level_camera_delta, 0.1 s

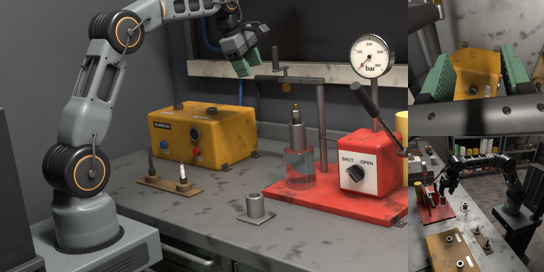R 97 234 1489, 30 95 11, -55 27 -79, 56. Camera 561, -3 27 96, 99 11 0

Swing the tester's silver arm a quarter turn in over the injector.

R511504545505515496500
